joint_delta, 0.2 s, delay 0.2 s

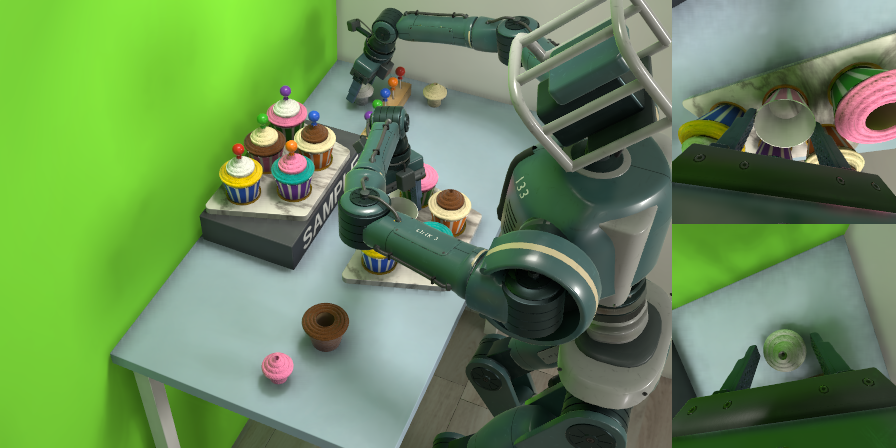R joints 79 47 -91 46 89 -59 7, 634 -480 41, 34 -4 -94, -14 -99 -1, 71. L joints 85 -11 -97 68 96 -90 48, 387 -114 62, -18 11 -98, -51 -86 0, 75. Torso joints 363. Base. Camera -69 1121 1381, 30 -63 -72, -91 -42 -2

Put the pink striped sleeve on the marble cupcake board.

R500500500500500500501482 L500500500500500499500524 B500500500
